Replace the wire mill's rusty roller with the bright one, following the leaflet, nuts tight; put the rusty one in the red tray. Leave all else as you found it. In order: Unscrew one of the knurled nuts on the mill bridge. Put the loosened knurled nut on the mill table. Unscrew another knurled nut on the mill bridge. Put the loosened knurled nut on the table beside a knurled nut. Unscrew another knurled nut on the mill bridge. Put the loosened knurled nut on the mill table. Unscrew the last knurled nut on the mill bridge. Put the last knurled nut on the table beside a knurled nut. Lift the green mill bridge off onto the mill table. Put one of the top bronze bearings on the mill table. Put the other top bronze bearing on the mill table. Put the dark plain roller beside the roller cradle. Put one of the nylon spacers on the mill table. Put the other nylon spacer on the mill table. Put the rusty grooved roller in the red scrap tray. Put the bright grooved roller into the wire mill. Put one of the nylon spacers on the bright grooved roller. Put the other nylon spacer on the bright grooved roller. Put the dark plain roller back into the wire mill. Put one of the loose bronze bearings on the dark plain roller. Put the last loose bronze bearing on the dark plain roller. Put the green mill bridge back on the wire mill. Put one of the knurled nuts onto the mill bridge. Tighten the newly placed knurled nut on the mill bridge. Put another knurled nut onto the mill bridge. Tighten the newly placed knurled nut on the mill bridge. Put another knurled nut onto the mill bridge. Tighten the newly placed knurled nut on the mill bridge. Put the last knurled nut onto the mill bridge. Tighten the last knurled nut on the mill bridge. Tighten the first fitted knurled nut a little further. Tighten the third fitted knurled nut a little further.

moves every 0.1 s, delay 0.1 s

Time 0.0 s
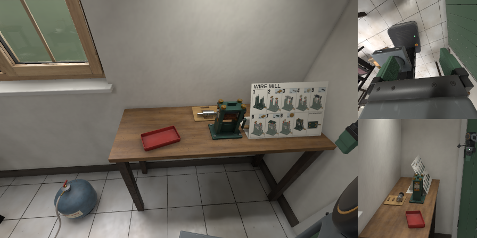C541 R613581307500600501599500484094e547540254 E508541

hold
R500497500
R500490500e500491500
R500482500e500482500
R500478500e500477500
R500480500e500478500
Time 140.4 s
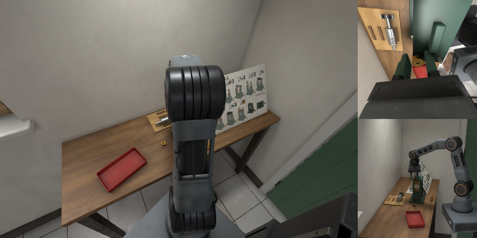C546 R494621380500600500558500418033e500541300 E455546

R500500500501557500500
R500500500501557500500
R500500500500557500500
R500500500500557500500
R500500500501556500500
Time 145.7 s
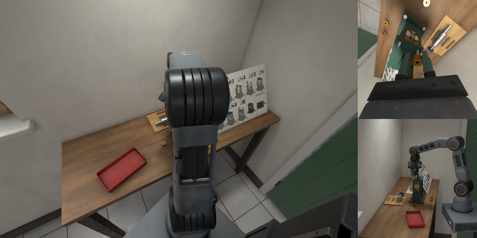C546 R493612377501600500411500546023e499540296 E455546

R482519467500547501500
R484533469500548501500
R486538472500548500500
R487541476500548500500
R489543480500548500500
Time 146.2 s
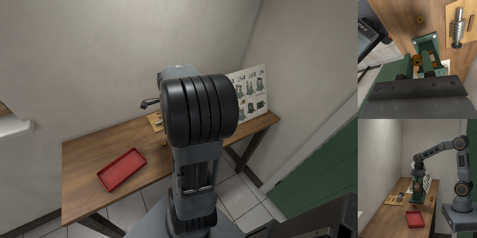C546 R484626361500600500478500597023e499538287 E455546

R491545483500548500500
R493546486500548500500
R494547489501547501500
R496547492501547501500
R497545494500545500500
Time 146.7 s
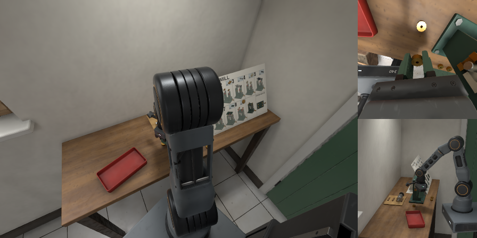C546 R480651354500600500561500580023e496540294 E455546

R498540497500539500500
R499529499500524500500
R500518500
R500513500
R500512500
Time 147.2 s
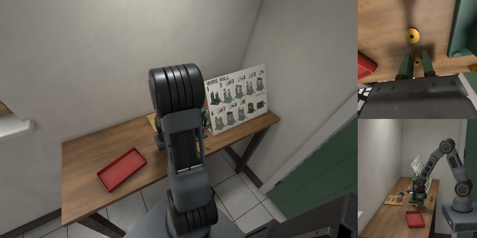C546 R479667352500600500590500544023e492545308 E455546

R500507500
hold
hold
R500500500500500500511
hold
hold
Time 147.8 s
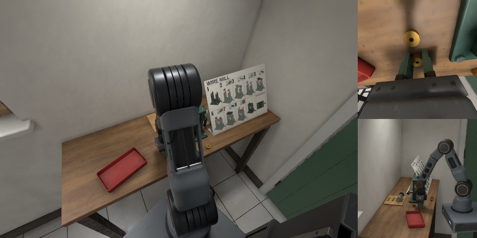C546 R479670352500600500590500544023e491546311 E455546

hold
R500495500
R500486500
R501473500500506500500
R501459501500517500500
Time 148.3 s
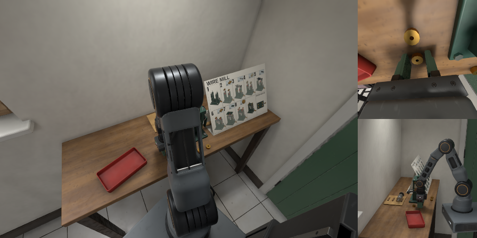C546 R479667352500600500590500544034e492545309 E455546

R502449502500526500497
R503444503500530500500
R506443505500532500500
R508442508500532500500
R512443512500532500500
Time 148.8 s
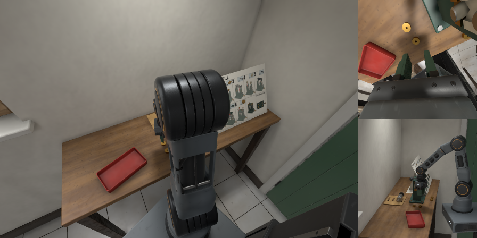C546 R481641354500600501600500501031e498538289 E455546

R516445516500532500500
R522451522499532500500
R528457528499532500500
R534471534499533499500
R539487538500533499500
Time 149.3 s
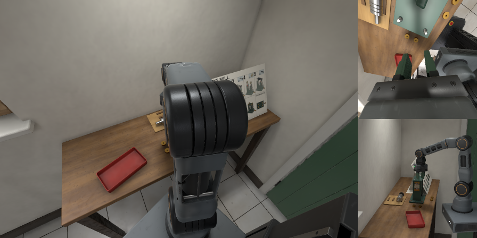C546 R491613363499600500584501446031e500537282 E455546

R538505537500531500500
R531521530500528500500
R520529520500521499500
R509529510501510499500
R502521503501503500469
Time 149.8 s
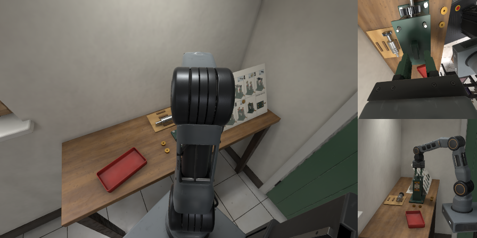C546 R507616379500600500546500411031e503540298 E455546

R500510500
hold
hold
hold
hold
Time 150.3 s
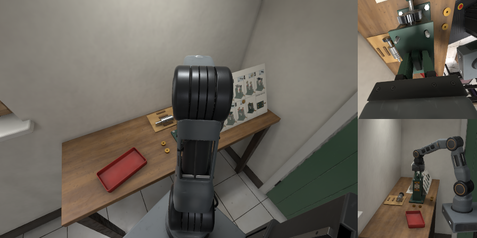C546 R508622380500600500544500410020e503541300 E455546

hold
hold
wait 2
R500492500
R500484500
R500476500
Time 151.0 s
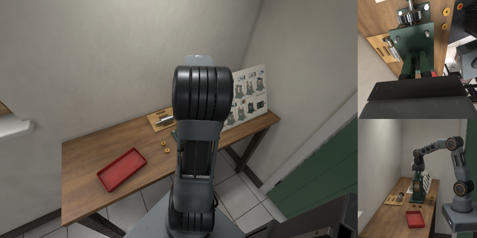C546 R508620379500600500544500410014e503541300 E455546

R498474500
R489471499
R477468498
R462474496
R450486496
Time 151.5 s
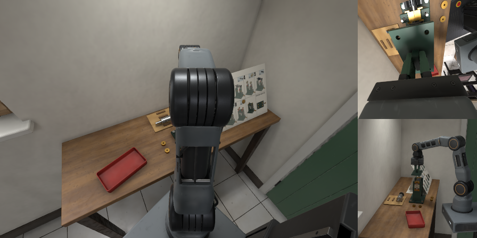C546 R501607379500600500544500410014e502540296 E455546

R444499495
R444508495
R446515495
R448521495
R451527495
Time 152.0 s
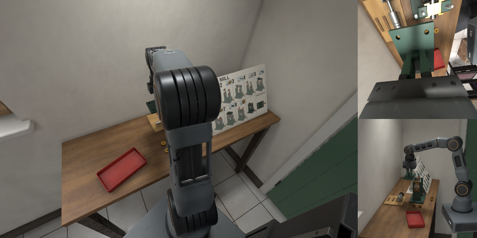C546 R472610377500600500544500410014e496540296 E455546

R455532495
R459537496
R463542497
R469546497
R475550498
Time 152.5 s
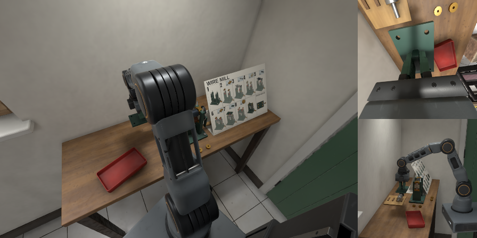C546 R450630375500600500544500410014e487544305 E455546

R481552498
R486552499
R492547499
R497540499
R500528500
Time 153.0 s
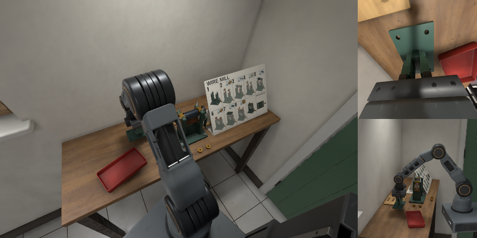C546 R442657374500600500544500410014e477553316 E455546

R501518500
R501512500
R501510499
hold
R501499500
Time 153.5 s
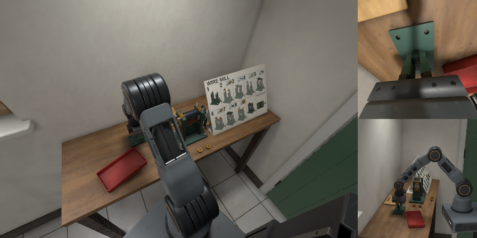C546 R442667374500600500544500410014e474558321 E455546

hold
hold
R500501500500499500518
hold
hold
hold
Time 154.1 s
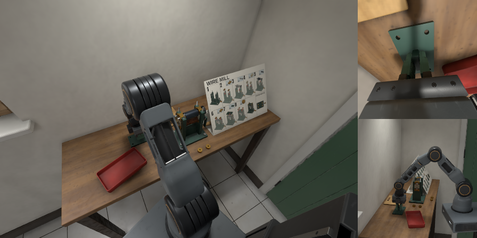C546 R442667375500600500544500410014e474558322 E455546

hold
hold
R500498500
R500488500
R500476500500499500500
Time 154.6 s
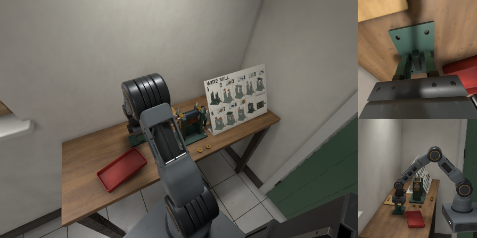C546 R442667374500600500544500410032e474558322 E455546

R502463500500492500503
R506454500500483500500
R513448500500478500500
R520447500500477499500
R527449501500476499500
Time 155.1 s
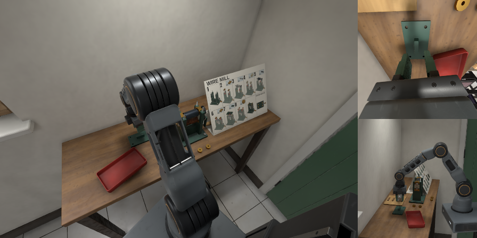C546 R444647374500600501562501421035e480550313 E455546

R534453502499475500500
R542459502499475500500
R547465503500476499500
R550471503500476499500
R553475503499476499500
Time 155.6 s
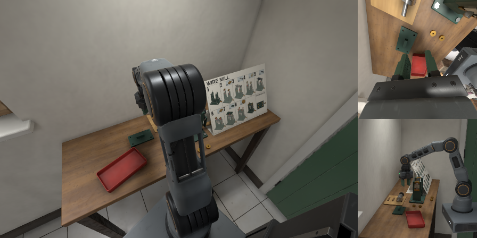C546 R464623375500600501590501456035e492542301 E455546

R555480503499476500500
R557484503500475500500
R558489503500475499500
R559493503500476499500
R559498504499476499500
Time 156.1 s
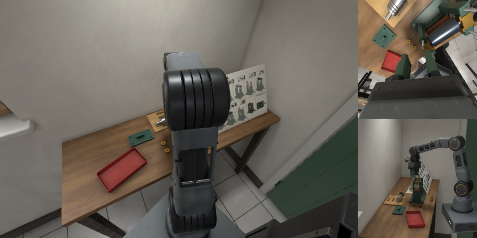C546 R493612376499600501600501500035e500539294 E455546

R558503504499476499500
R551511504500477499500
R542518503500481500500
R525524501500488500500
R509526501
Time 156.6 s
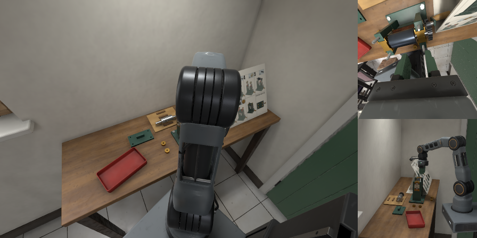C546 R520615378499600500591500541035e505540298 E455546

R500525500
R500522500500501499465
R501513500
R500504500
hold
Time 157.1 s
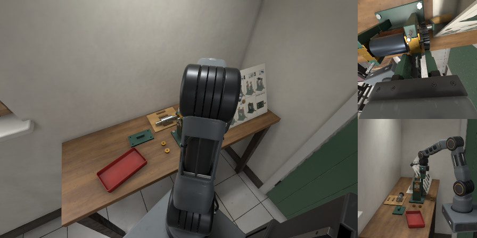C546 R523627378500600500590500544035e507542302 E455546

hold
hold
hold
hold
R499488500
R499476500
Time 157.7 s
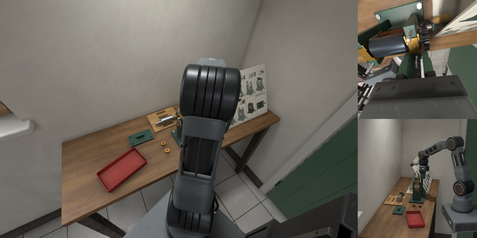C546 R523627378500600500590500544024e507542302 E455546

R499469500
R499468498
R496469488
R492471476
R487483462
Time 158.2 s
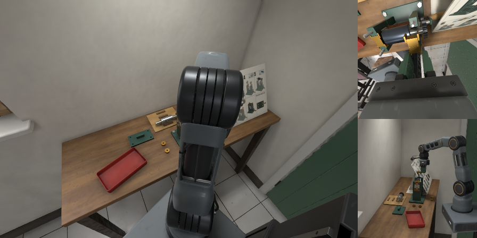C546 R522612376500600500590500544024e505540295 E455546

R484499453
R484519453
R486535459
R489546468
R491551476
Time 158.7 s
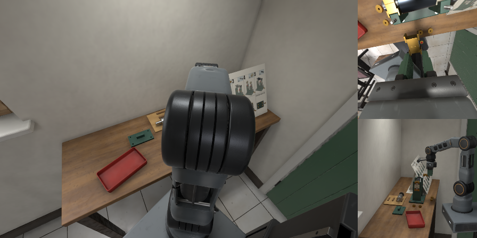C546 R514615354500600501590499544024e501537275 E455546

R494555483
R496557487
R497557491
R498555494
R499550497
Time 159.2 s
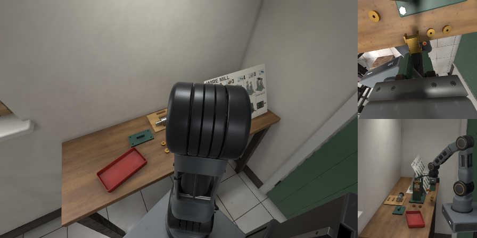C546 R511645345500600500590500543024e502537283 E455546

R499542498
R500529500501499500500
R500519500
R500513500
R500511500
